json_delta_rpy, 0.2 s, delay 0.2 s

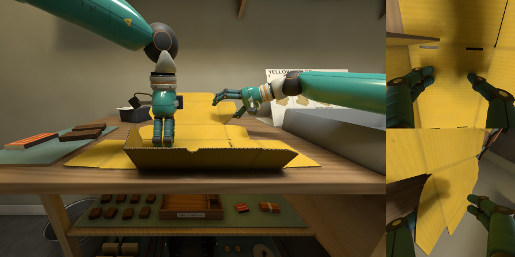R 708 -113 94, 48 79 -39, -35 57 74, 64, tips 0 -42 145, 12 39 146, -12 39 146. L 516 66 22, 7 0 -100, 100 -1 7, 63, tips 0 41 146, 12 -39 146, -12 -39 146. Base. Head 0 17. Camera 195 0 170, 96 0 -29, 0 -100 0

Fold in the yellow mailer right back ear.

{"right": {"position": {"x": -17.5, "y": -1.8, "z": 10.1}, "rotation": {"roll": -4.3, "pitch": -7.1, "yaw": 7.2}, "grip": 0.49}, "left": {"grip": 0.52}}
